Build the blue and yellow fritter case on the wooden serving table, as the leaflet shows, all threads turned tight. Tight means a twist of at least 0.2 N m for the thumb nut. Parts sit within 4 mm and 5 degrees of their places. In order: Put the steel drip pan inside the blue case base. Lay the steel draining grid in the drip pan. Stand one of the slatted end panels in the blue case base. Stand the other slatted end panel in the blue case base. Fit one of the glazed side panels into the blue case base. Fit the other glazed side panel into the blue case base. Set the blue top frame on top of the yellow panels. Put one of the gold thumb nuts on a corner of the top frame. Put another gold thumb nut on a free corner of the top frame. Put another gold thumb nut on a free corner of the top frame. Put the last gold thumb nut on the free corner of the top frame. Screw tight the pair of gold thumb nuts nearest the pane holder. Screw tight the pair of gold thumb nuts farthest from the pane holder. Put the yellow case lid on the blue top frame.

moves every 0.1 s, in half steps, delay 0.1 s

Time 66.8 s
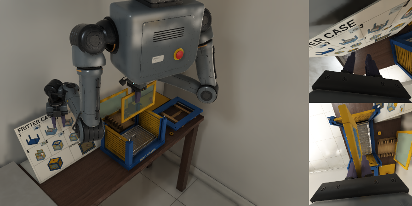C535 R494721565500600501425499566012e581684546 L400741533500600500597500525032e452687466

R550506420
R536506443
R518504470
R505502489
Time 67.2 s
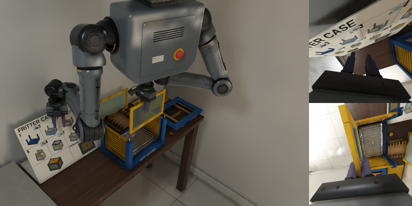C535 R505722548500600501425500566012e595678554 L400741533500600500597500525032e452687466

hold
hold
hold
hold
hold
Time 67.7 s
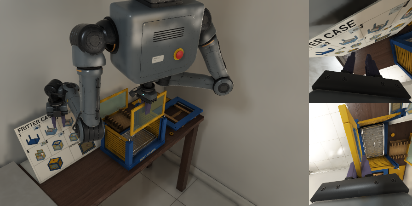C535 R506722546500600500425500566012e595678554 L400741533500600500597500525032e452687466

R499514502500498500500
R501528504
R501530502500498500500
R500524500
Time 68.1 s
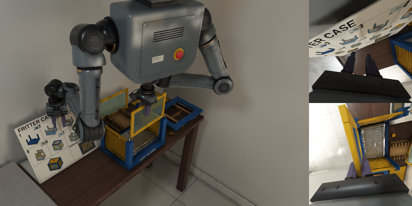C535 R506727547500600500424500565012e596678555 L400741533500600500597500525032e452687466

R500520500
R500518500
R500514500
R500512500
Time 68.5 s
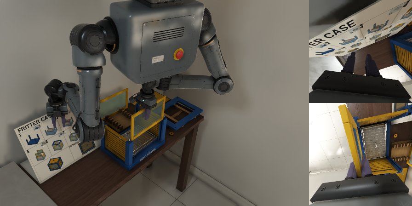C535 R506731546500600500424500565012e596677556 L400741533500600500597500525032e452687466

R501510502
hold
hold
hold
hold
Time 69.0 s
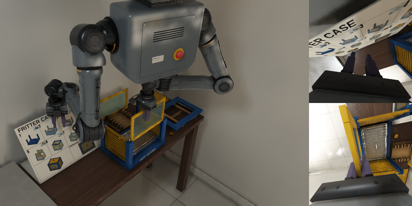C535 R506733547500600499424500565012e596677556 L400741533500600500597500525032e452687466

hold
R501498502
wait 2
R501520502
R501546502
R501564502
